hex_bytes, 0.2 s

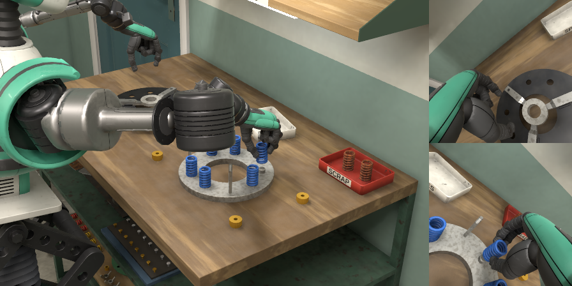R 111 717 1262, 15 98 8, 85 -17 49, 19, tips 15 29 124, 24 64 125, 6 61 125, -10 43 56, -22 42 51. L -194 651 1628, 1 100 0, -83 1 -56, 33, tips 15 -13 124, 15 -80 125, 6 -44 75, -10 -40 67, -22 -39 60. Base. Camera 796, 0 48 87, 100 0 0

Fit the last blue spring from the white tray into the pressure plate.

8047FA833800800800F4F800800800800800800800800800800800800800800800800800800800800800A52800800800800800800800800800800800800800800800800800800
